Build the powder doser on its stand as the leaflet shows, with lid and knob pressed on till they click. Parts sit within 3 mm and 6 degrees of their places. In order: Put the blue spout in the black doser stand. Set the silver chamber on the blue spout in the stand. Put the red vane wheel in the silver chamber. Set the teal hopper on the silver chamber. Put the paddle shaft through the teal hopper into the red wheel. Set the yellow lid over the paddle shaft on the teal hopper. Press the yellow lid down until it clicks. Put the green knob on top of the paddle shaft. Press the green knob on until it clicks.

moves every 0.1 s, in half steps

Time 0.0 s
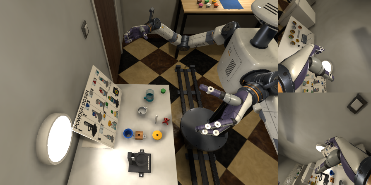C554 R493635448495490401400500505096t515488623i521606624m504606625r487607622l472604602e584693508 L543595308401494515516468593096t515512623i521394624m504394625r487393622l472396602e626641270

hold
R500496500 L500496500
R500486500e500486500 L500486500e500486500
R500474500e500472500 L500474500e498476500
R500460500e500460500 L500460500e500462500
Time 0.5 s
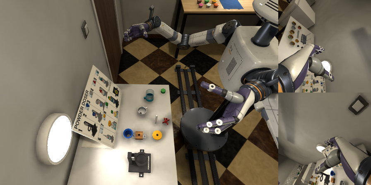C554 R493631448495490401400500505096t515488623i521606624m504606625r487607622l472604602e583690508 L543591308401494515516468593096t515512623i521394624m504394625r487393622l472396602e626637269

R500452500e498454502 L500452500e508444501
R500446500e496452502 L500446500e512438499
R502452500e498456500 L502452500e506448501
R500458500e500460500 L500458502e500458500
R500460500e500458500 L500458500e500458500
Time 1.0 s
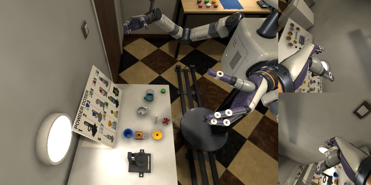C554 R493619448495490401400500505096t515488623i521606624m504606625r487607622l472604602e583678508 L543578308401494515516468593096t515512623i521394624m504394625r487393622l472396602e628624270

R500458500e500458500 L498460500e500458500
R500458500e500458500 L502456500e500458500
R500460500e500460500 L500464500e496464500
R500462500e502460500 L500462500e498464500
R500462500e502460500 L498460500e498462500
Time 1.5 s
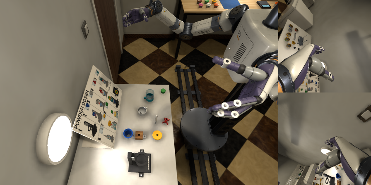C554 R493608448495490401400500505096t515488623i521606624m504606625r487607622l472604602e583667509 L543568308401494515516468593096t515512623i521394624m504394625r487393622l472396602e628613269

R500458500e500458500 L500456500e500458500
R500458500e500458500 L500460500e498460500
R500460500e500460500 L502462500e496464500
R500470500e504464498 L500468500e490476499
R500480500e504476498 L500480500e488488501
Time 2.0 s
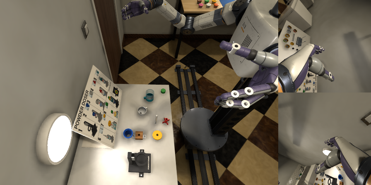C554 R493598448495490401400500505096t515488623i521606624m504606625r487607622l472604602e583656508 L543558308401494515516468593096t515512623i521394624m504394625r487393622l472396602e627603269

Le492498499
hold
L498500500
hold
hold
hold
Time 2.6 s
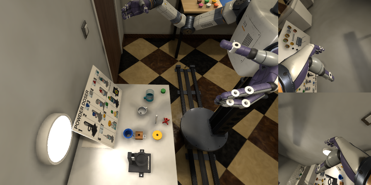C554 R493598448495490401400500505096t515488623i521606624m504606625r487607622l472604602e584655508 L543558308401494515516468593096t515512623i521394624m504394625r487393622l472396602e626603270

Li499500500m500513500r500505501
Li496500500m500539491r500528499l501515506
Li495500500m501556468r501560478l505546502
Li496500500m502545454r502558452l507563477
Lm502521461r505532448l506545454
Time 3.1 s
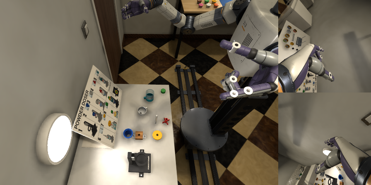C554 R493598448495490401400500505096t515488623i521606624m504606625r487607622l472604602e584655508 L543558308401494515516468593072t515512623i516395624m505455586r490459586l477455592e626603269

Lm501505480l503516461
Ll501501482
Ll500499493
hold
L498502502502502500500
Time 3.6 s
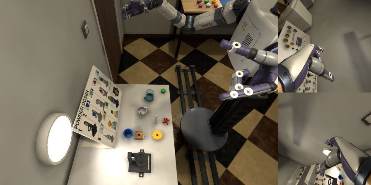C554 R493598448495490401400500505096t515488623i521606624m504606625r487607622l472604602e584655508 L543558308401494515516468593072t515512623i516395624m506456575r490460566l478461560e626603269

L491506507506506501500
L483510514512512501500
L474516522520518500500
L469520531526524501500
L464522539532528501500
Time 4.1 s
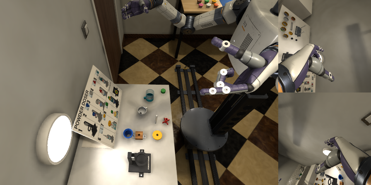C554 R493598448495490401400500505096t515488623i521606624m504606625r487607622l472604602e584655508 L537561315405490529530454583072t515512623i516395624m506457575r490460566l478461560e624606270

L461526546540532500500
L461526552548534499500
L460526560557538497500e477534506
L464522565565542496500e477540508
L465518569575544495500e475546510
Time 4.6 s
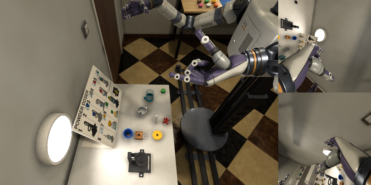C554 R493598448495490401400500505096t515488623i521606624m504606625r487607622l472604602e584655508 L528567331418471549550421536072t515512623i516395624m506457575r490460566l478461560e619614271

L469512567583544494500e473550513
L474504564591544491500e472554515
L476496556600546486500e474558518
L477488546608546482500e474558522
L477484530613544477500e471560525
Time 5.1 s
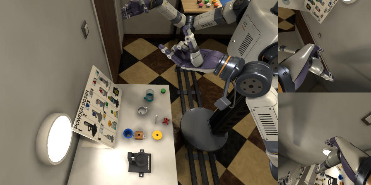C554 R493598448495490401400500505096t515488623i521606624m504606625r487607622l472604602e584655508 L521565345430438537535426443072t515512623i516395624m506457575r490460566l478461560e612628275

L473482513617542473500e471562529
L466484495621542472500e473562531
L458492476626540468500e474562536
L448506459628538464500e476562540
L437524446630536465500e478562544
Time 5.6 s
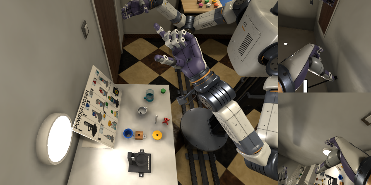C554 R493598448495490401400500505096t515488623i521606624m504606625r487607622l472604602e584655508 L510564338417445493494522403072t515512623i516395624m506457575r490460566l478461560e605643283

L430546437628530464500e479560546
L422572432628526462500e481558548
L422596436628522462500e483556549
L423622444624518462500e485552549
L428642455618510463500e489546549
